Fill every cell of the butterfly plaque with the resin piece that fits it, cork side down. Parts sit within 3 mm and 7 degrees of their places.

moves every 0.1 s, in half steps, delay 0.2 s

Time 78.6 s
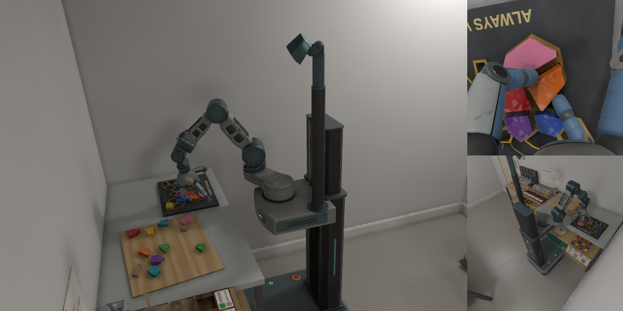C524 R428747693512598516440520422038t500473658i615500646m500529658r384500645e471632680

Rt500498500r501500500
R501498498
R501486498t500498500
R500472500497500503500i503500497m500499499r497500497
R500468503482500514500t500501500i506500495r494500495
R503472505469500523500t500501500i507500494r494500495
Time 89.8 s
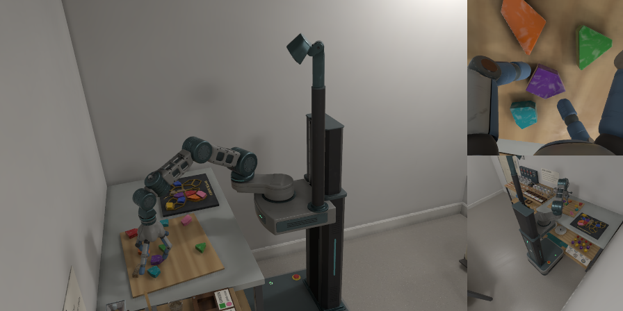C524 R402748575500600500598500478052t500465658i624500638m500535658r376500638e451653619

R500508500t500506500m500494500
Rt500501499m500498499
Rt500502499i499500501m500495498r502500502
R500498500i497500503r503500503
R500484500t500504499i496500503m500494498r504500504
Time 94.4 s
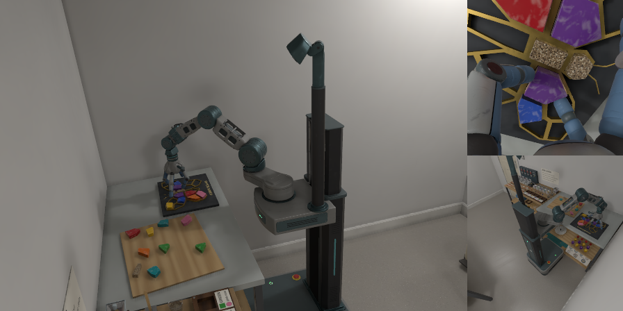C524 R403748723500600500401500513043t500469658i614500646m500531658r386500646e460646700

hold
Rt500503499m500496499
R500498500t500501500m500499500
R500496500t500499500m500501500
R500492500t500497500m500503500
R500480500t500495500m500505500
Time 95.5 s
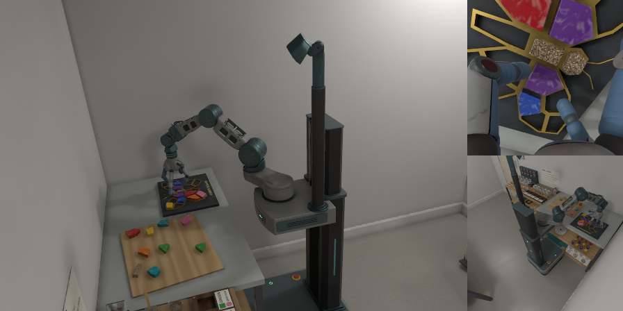C524 R402742720500600500400500506059t500461658i619500643m500539658r381500642e462642697

R479500388500428500500
R477500378500422500500
R475500374500418500500r499500499
R475500374500418500500
R475500374498418499500
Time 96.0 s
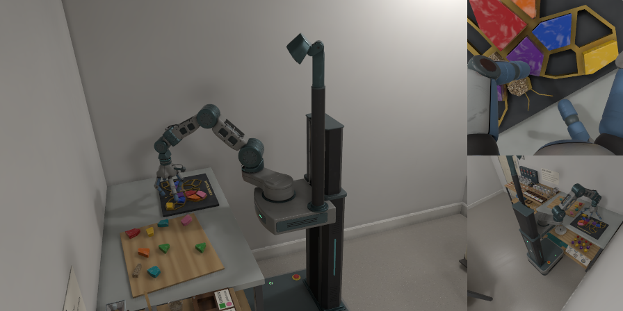C524 R397741692500600500416500446060t500460658i624500638m500540658r377500639e459640682

R477500375498418499500
R477500375500418500500e481516440
R477500375500418500500e481520440
R475498374500420500500
R475500377500422500500
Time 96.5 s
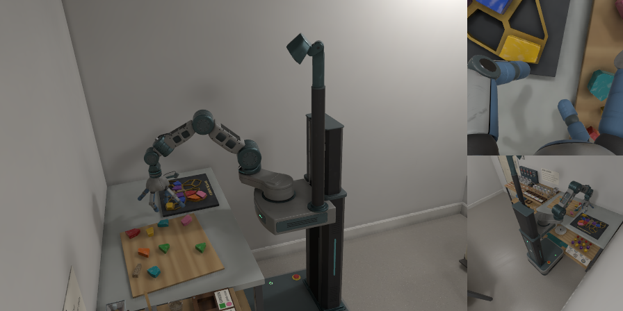C524 R391741659500600500476500403060t500460658i624500638m500540658r376500638e453643666

R479504388500428500500
R483506408499440502500
R487514436499458502500
R492522461500472500500
R496518478500484500500
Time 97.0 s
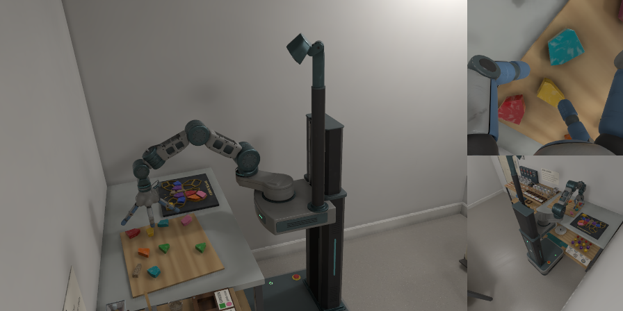C524 R385743629500600500542500409060t500460658i624500638m500540658r376500638e448648651

R498510485499490502500
R499504492
hold
hold
hold
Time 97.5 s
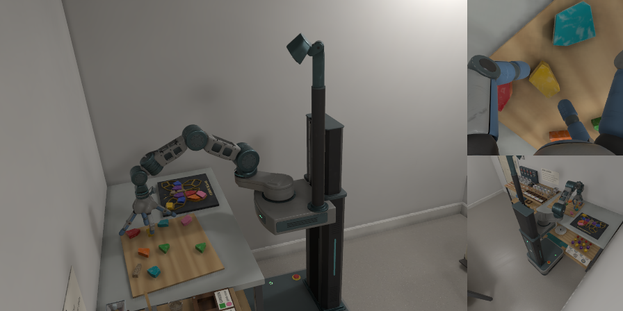C524 R385745625500600500550500413060t500460658i624500638m500540658r376500638e446650648

R502510501t500506500m500494500
R502522501
R500524500t500506500m500494500
R500516500t500506500m500494500
Rt500506500m500494500
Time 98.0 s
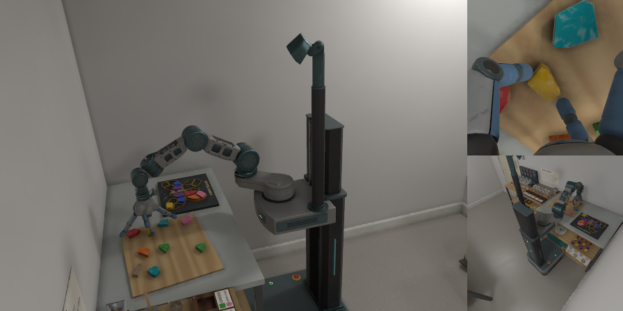C524 R385749625500600500550500413049t500466658i624500638m500534658r376500638e445652648

Rt500503500m500494500
Rt500503499m500495498r501500501
Rt500503498i497500502r503500502
Ri496500503r504500503
R500498500i495500504r505500504
R500484500i495500504r505500504
R500470503500502500500
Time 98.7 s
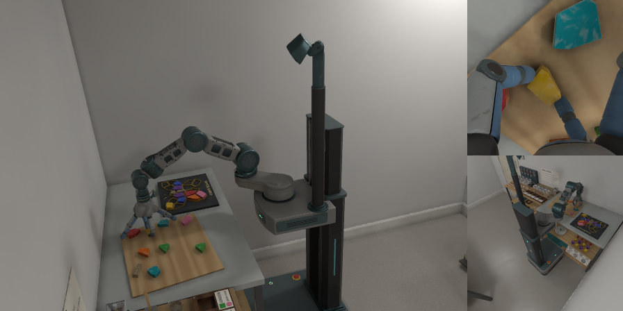C524 R385750625500600500550500413044t500469657i620500641m500532658r380500641e445652648

R498462520500516500500i496500503r504500503
R498462541500532500500
R498470565500550500500
R501480581500562500500
R499488592500572500500
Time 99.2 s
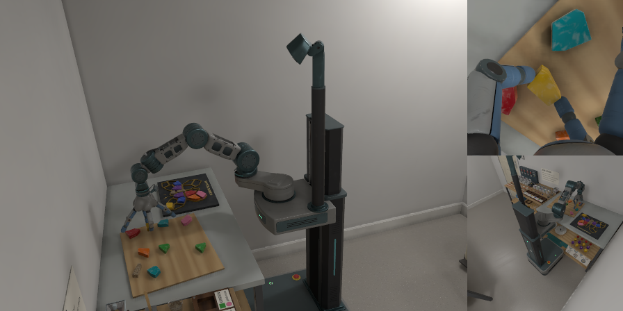C524 R385742631500600500535500406044t500469657i615500645m500532658r385500645e448647653

R498496599501578498500e506500553
R497500604500580497500e504504556
R498500605498580499500
R498500602500580500500
R498500602502580501500
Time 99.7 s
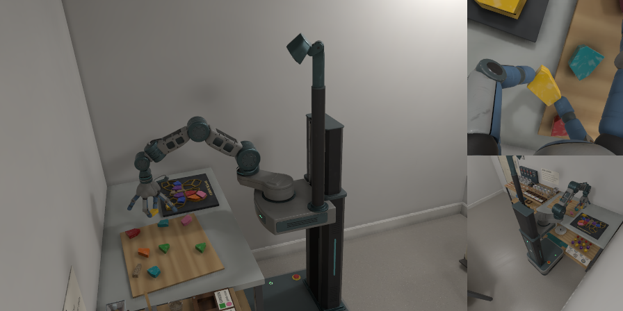C524 R384740659500600500460500408044t500469657i615500645m500532658r385500645e449646667

R498500602500580500500
R499500603500580500500
R499500603500580500500
R498500602500580500500
R497500604502582501500
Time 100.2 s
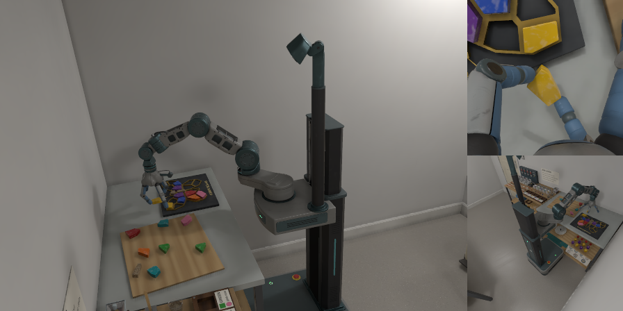C524 R383740684500600500412500452044t500469657i615500645m500532658r385500645e449646679

R498500602503582500500
R498498602500580500500
R498500602500580500500
R498500605500580500500
R498500599502578501500
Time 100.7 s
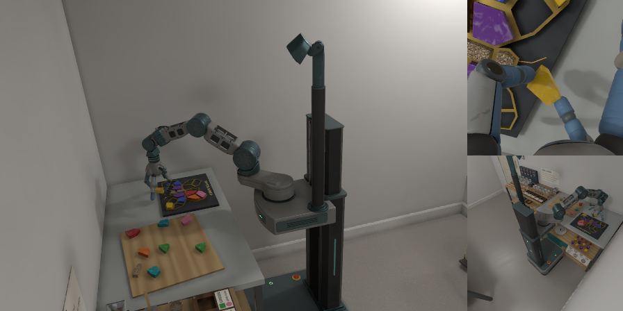C524 R382740711500600500403500525044t500469657i615500645m500532658r385500645e447653691

R499502589502570501500
R499504577502560501500
R498514554500542500500
R498522533500528500500
R500520521502518501500
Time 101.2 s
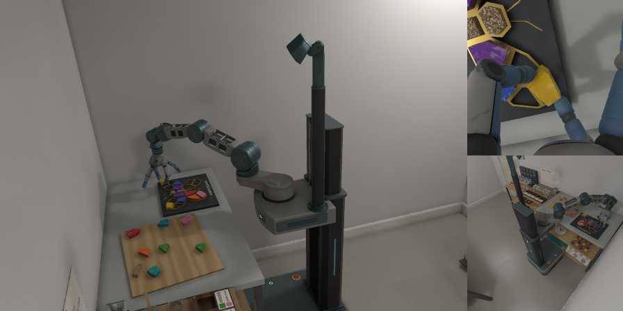C524 R382740735500600500437500578044t500469657i615500645m500532658r385500645e445666701

R498510517502512501500
R499502510
R497500503500502500500
R500500500
hold
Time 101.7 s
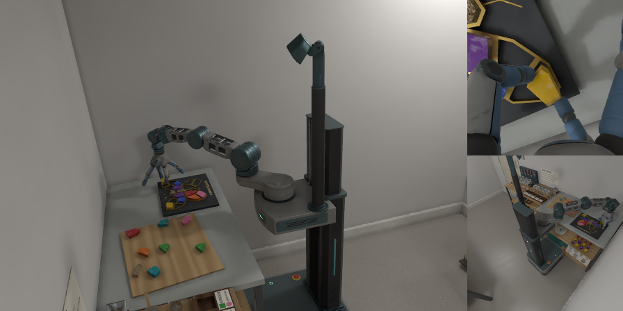C524 R382744739500600500448500585044t500469657i615500645m500532658r385500645e444672703

hold
R503506500
R506512500
R504514498
R501512498
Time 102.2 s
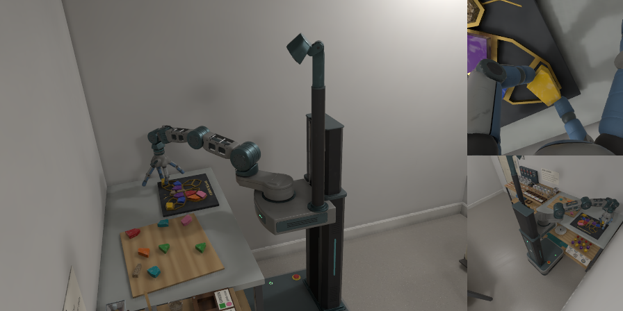C524 R382745739500600500448500585044t500469657i615500645m500532658r385500645e444671703

R500512500
R500510500
R500506500
R500502500
hold
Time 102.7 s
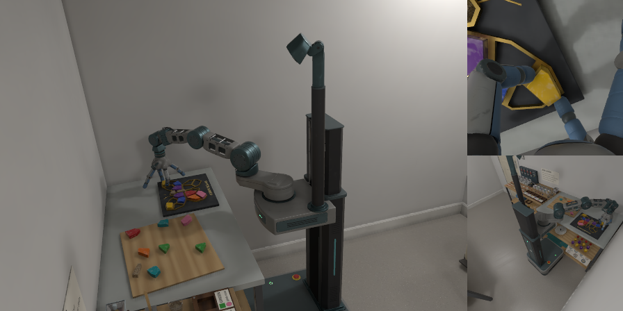C524 R383748739500600500448500585044t500469657i615500645m500532658r385500645e444672703

hold
Rt500501500m500497499
R500498500t500501500m500501500
R500496500t500498500m500502500
R500492500t500496500m500504500
R500482500t500492500i503500498m500506500r497500498
R500470494t500494500i506500496r494500496
R500470473t500497500i507500495m500503500r493500495
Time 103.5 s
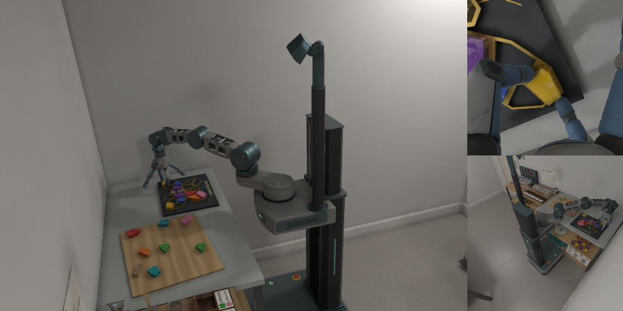C524 R382746739500600500448500585053t500465658i616500645m500536658r385500645e444671703

R498476448i505500495m500500499r495500495e506446476
R487486421500498500500e501450463
R480494405i502500498r498500498
R477498387500498500500
R477500375i501500499r499500499
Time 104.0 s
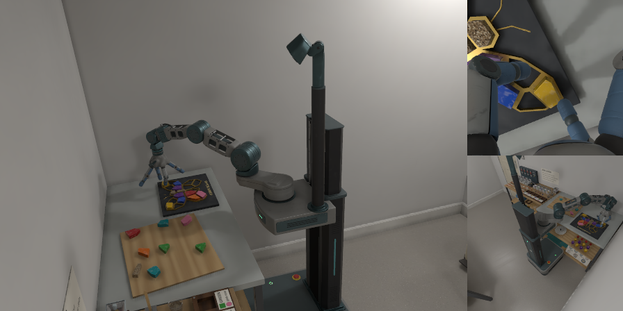C524 R381741727500600500448500585058t500462658i623500639m500538657r377500639e444659695

R478500371500496500500
R478500371
R479498372
R478498371498498499500
R478500371498496499500
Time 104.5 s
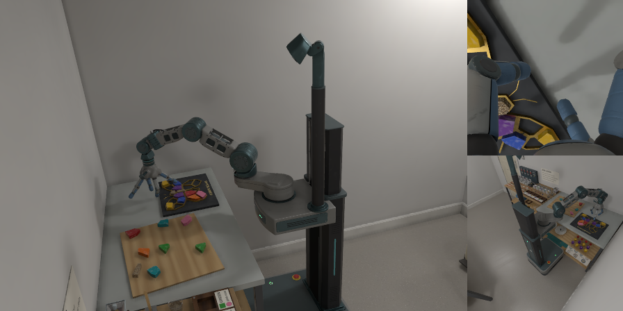C524 R375741694500600500446499584057t500462658i624500639m500538657r376500639e442652676

R478500371e486504434
R479500372500498500500e486510434
R478500374500498500500
R478502371500496500500
R478500374
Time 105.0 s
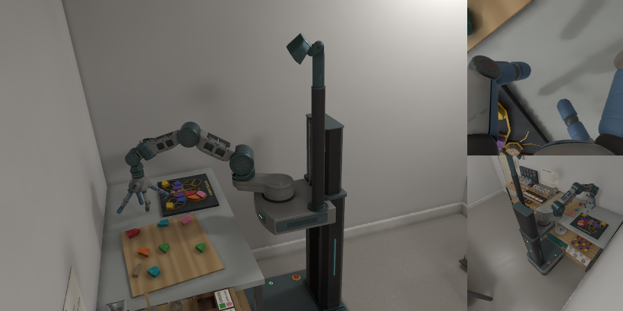C524 R370741660500600500444500583057t500462658i624500639m500538657r376500639e438653658

R482502388
R484506406499498502500
R489514434
R493522459500498500500
R494518476
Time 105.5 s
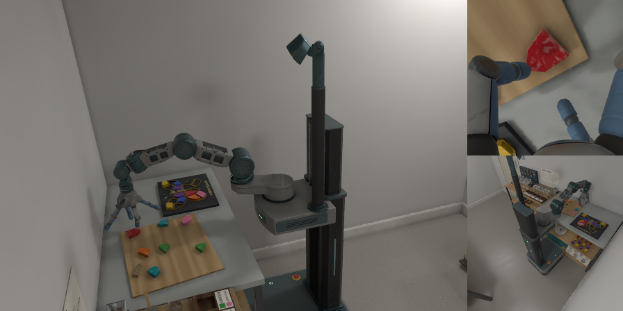C524 R365742630500600500442500582057t500462658i624500639m500538657r376500639e434660641

R496510483
R498504490
hold
hold
hold
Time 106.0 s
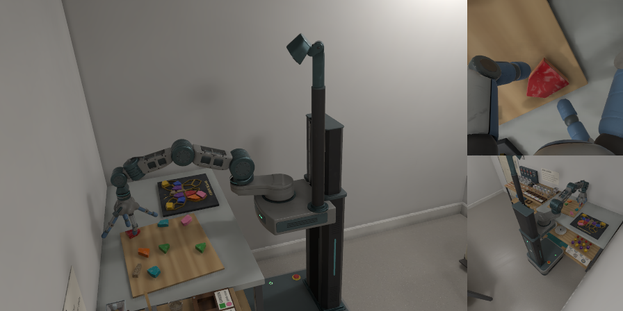C524 R364745625500600500442500581057t500462658i624500639m500538657r376500639e433663638

R503510500t500505500m500496500
R504522501
R503524503t500505500m500496500
R502516501t500505500m500496500
R500508500t500505500m500496500
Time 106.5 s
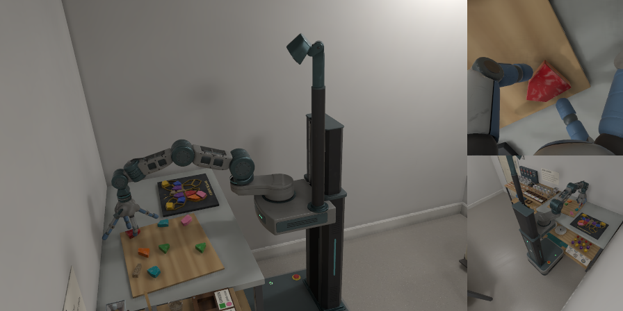C524 R365749625500600500442500581049t500467658i624500639m500535657r376500639e433663639

Rt500505500m500496500
Rt500501500m500500501
R500496500t500502499i499500501m500497499r501500501
R500484500i497500502m500496498r503500502
R502470504t500504499i496500503m500494498r504500503
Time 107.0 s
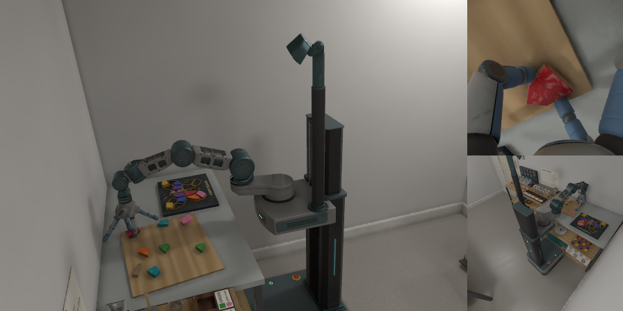C524 R365750625500600500442500581043t500470658i624500639m500533658r376500639e432664639

R511462521500502500500i496500504r504500504
R523462544500506500500i495500504r505500504
R535470569500508500500t500503499i495500504r505500504
R545478588498510499500e535444566
R552488602498514499500e539448574
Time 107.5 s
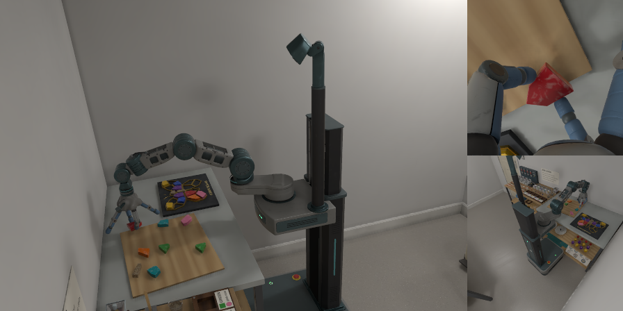C524 R369741634500600500445499583042t500471658i617500644m500532657r383500644e437654644

R557494611500516500500
R559498611500516500500
R559500611501514498500
R558500615500514497500
R558500615498516499500
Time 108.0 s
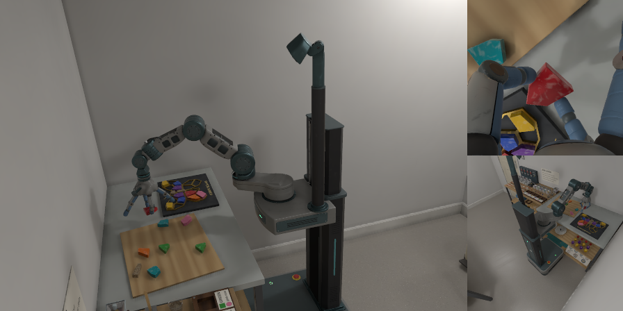C524 R383740662499600500456500590042t500471658i615500645m500532657r385500645e448641663

R560498614500516500500
R561500612501514498500
R558500613501514498500
R558500615500516500500
R560498614500516500500
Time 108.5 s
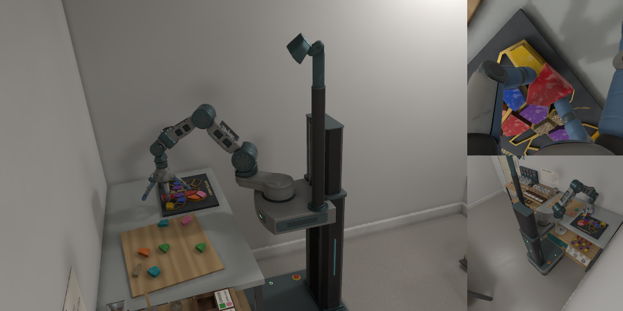C524 R399740693500600500469500595042t500471658i615500645m500532657r385500645e458636679

R558498610501514498500
R550502597501514498500e532502555
R542504582500512500500
R532512560500508500500
R521520537
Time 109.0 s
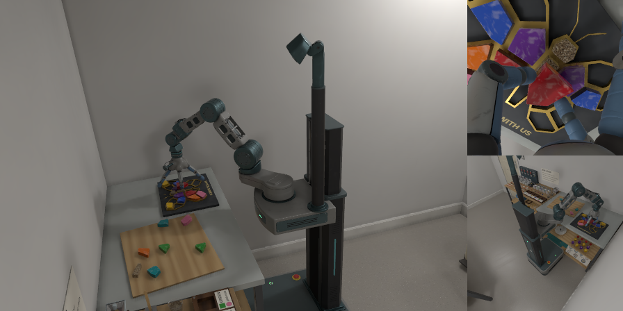C524 R413740720500600500481500598042t500471658i615500645m500532657r385500645e467635694

R511518521501502498500
R507510517
R503504508500502500500
hold
R500500500
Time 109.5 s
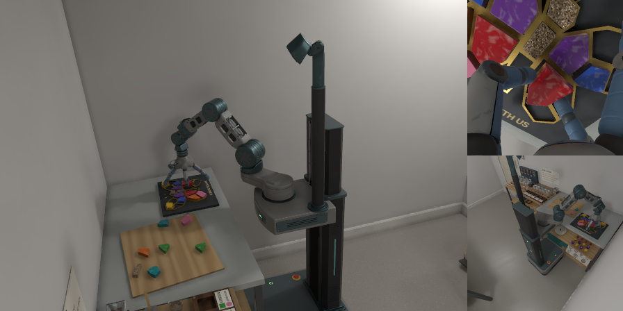C524 R416744727500600500484500599042t500471658i615500645m500532657r385500645e467636698

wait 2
R503502497
R505506497
R505508497
R503508500500502500500
R500508500
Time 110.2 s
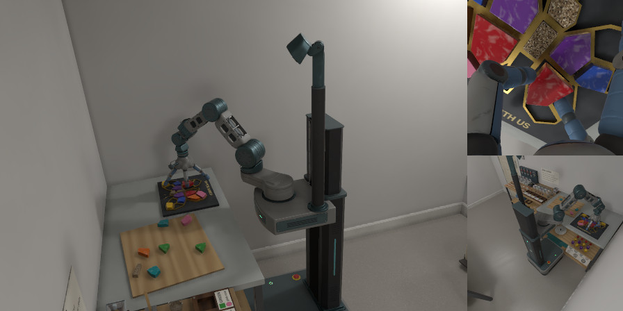C524 R417745726500600500484500599042t500471658i615500645m500532657r385500645e467636698

R500508500
R500510500
R500512500
hold
hold
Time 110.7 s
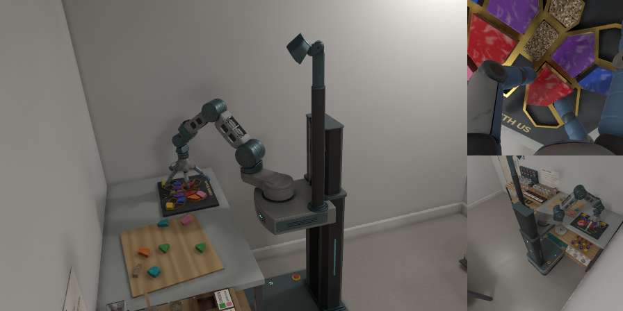C524 R417747726500600500485500599042t500471658i615500645m500532657r385500645e466638699

hold
Rt500502499i499500501m500496499r501500501
R500498500t500501500i499500500m500499500r501500500
R500496500t500499500i501500500m500501500r499500500
R500492500t500497500m500503500
R500482500t500495500m500504500
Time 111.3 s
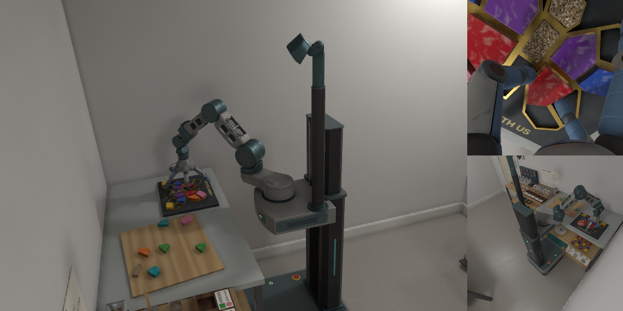C524 R417748726500600500485500599043t500471658i615500646m500533658r385500646e466638699

R500472494500498500500t500494500i501500499m500503500r499500499
R498470475500488500500t500496500i504500496m500501500r496500496
R497476446500474500500i505500496r495500496
R492486418500462500500i505500495r495500495
R491496399500452500500i504500496r496500496
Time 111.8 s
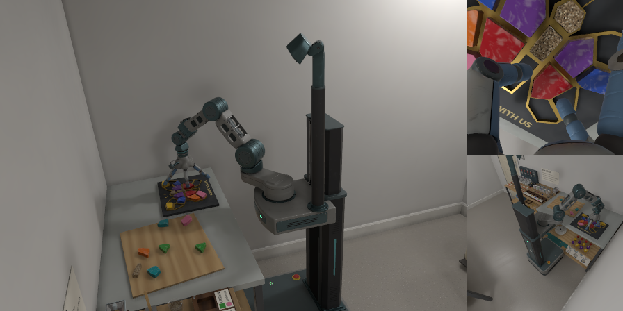C524 R416742721500600500476500597053t500464658i619500643m500536658r381500643e469634695

R491500383500444500500i503500497r497500497
R491500372500438500500i502500498r498500498
R490500369500438500500
R490500369498438499500i501500499r499500499
R490500369498436499500
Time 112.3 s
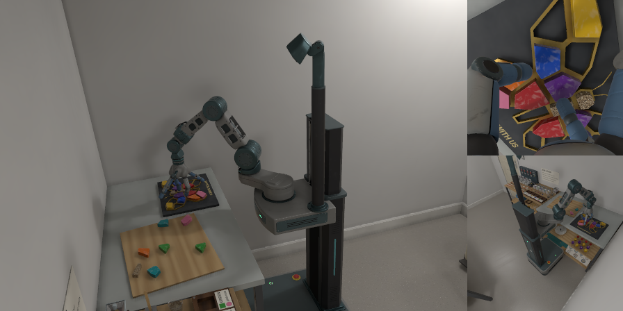C524 R414741690499600501431499573053t500464658i623500639m500536658r377500639e469629679

R489500368498436499500e491500444
R489500368500438500500e488504444
R489500370500438500500
R490500369500438500500
R489500368498438499500
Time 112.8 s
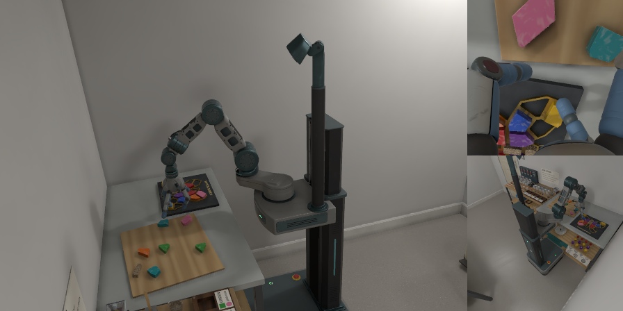C524 R412741655500600500403500522053t500464658i624500638m500536658r376500638e466629664

R489500368498438499500
R489500370500436500500
R490500369499436502500
R491500372499438502500
R490502384500446500500
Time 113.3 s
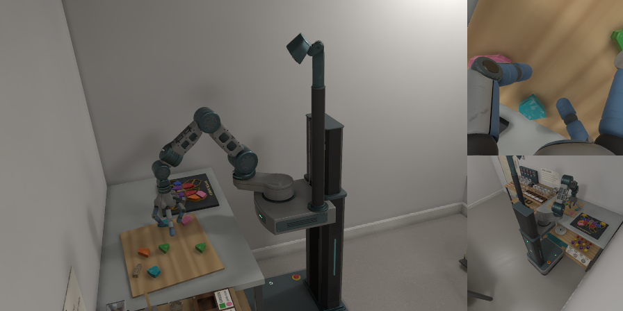C524 R409741617500600500409500459053t500464658i624500638m500536658r376500638e461632645

R492506403500454500500
R494514431499468502500
R497520458499480502500
R497518473500488500500
R497512482500490500500
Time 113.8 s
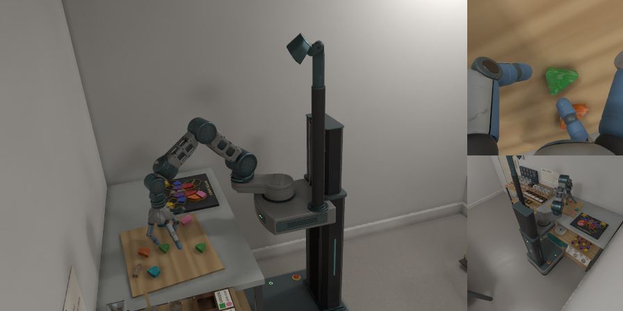C524 R408744597500600500426500433053t500464658i624500638m500536658r376500638e457638631

R499504489
hold
hold
hold
R500512503t500506500m500494500
R500524503
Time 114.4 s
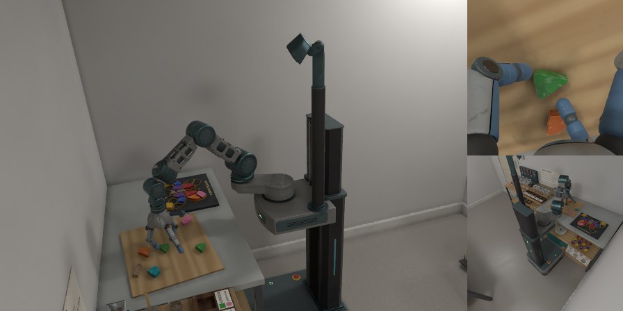C524 R407745595500600501429500430053t500464658i624500638m500536658r376500638e456639628

R499524502t500506500m500494500
R500516500t500506500m500494500
Rt500506500m500494500
R500502500t500506500m500497500
Rt500503499i499500501m500495498r502500502
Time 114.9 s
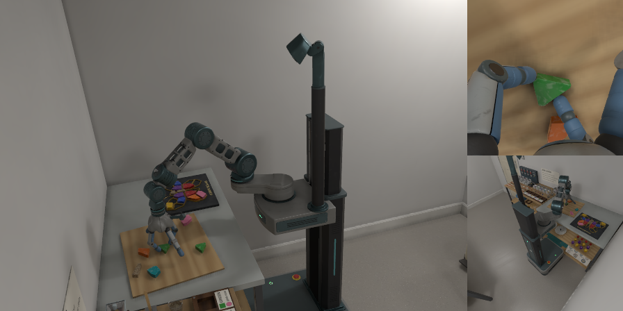C524 R407750595500600501429500430038t500472658i624500638m500529658r376500638e454641628

R500498500t500502498i497500502r505500504
R500486500i496500503r506500505
R499470504500502500500i496500504r506500505
R497462527500512500500i495500504r505500504
R495462554500526500500i495500504
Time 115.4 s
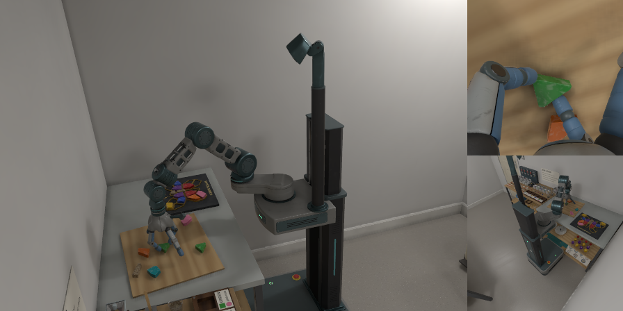C524 R407747595500600500429500430037t500473658i620500641m500528658r382500643e456639628

R491470583498540499500
R488478604498548499500e510484570
R488488620500556500500i498500501r501500501e509488575
R487496630500560500500
R487498633500562500500
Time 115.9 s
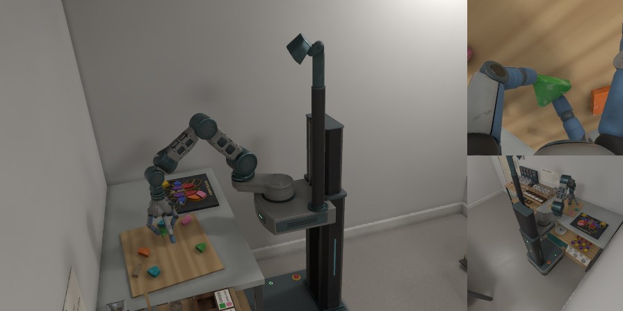C524 R404740621500600500406500466037t500473658i615500646m500528658r385500646e459634644

R487500633501564498500
R486500634501564498500
R486500634500562500500
R487500633502562501500
R487500633502562501500
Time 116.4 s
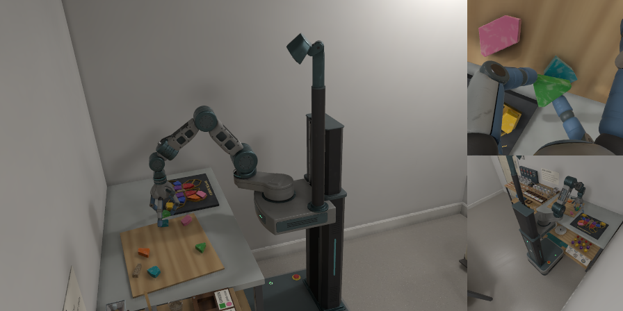C524 R401740653500600500402500518037t500473658i614500646m500528658r386500646e459633661

R487500633500562500500
R487500633500562500500
R487500633502564501500
R486500631502564501500
R487498633500562500500
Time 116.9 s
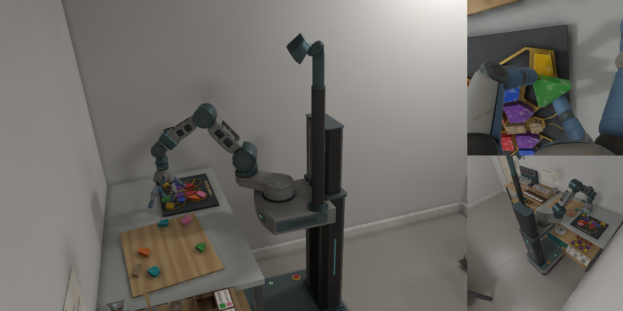C524 R397740688500600500428500569037t500473658i614500646m500528658r386500646e457636677

R486500634500562500500e487538569
R486500634502562501500e487544569
R487500630502560501500e486550565
R489500615502554501500e487550558
R489504597502546501500
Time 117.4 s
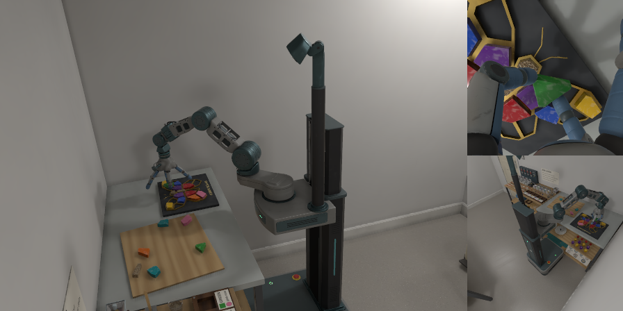C524 R393740723500600500477500597037t500473658i614500646m500528658r386500646e453647695

R492514570502534501500
R496522544502522501500
R496518526502512501500
R497510521502508501500
R498504511501506498500
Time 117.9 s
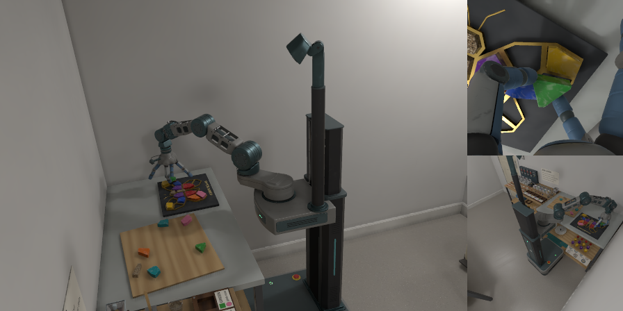C524 R392743741500600500506500600037t500473657i614500646m500528658r386500646e450658704

hold
hold
hold
R503506500
R504512498
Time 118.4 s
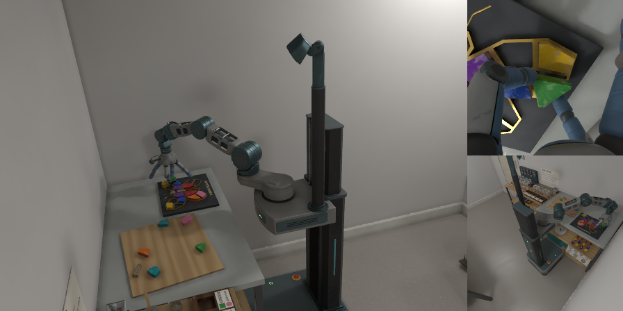C524 R391744742500600500509500600037t500473657i614500646m500528658r386500646e450660704

R503514500
R500512500
R500510500499500502500
R500508500
R502506501
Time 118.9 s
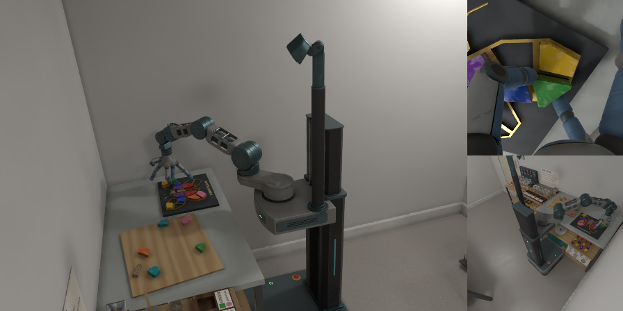C524 R392747742500600500508500600037t500473657i614500646m500528658r386500646e450660705

hold
hold
hold
R500498500t500502499m500496498
R500496500t500501500m500499500
R500494500t500499500m500501500
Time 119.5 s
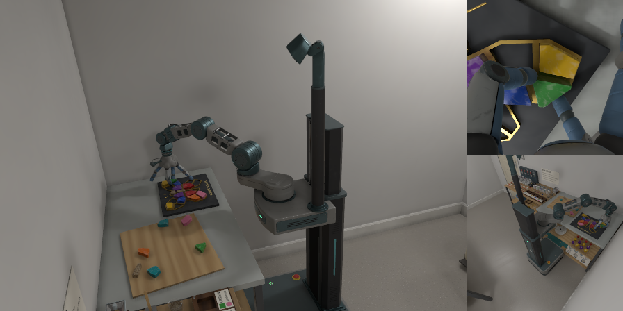C524 R392748742500600500509500600037t500473657i614500646m500528658r386500646e450660705

R500492500t500497500m500503500
R498482499t500495500m500505500
R500472494500498500500t500484500i505500497m500515500r495500496
R500472470500486500500t500481500i507500495m500518500r493500494
R499478443500472500500t500486500i507500494m500514499r493500494
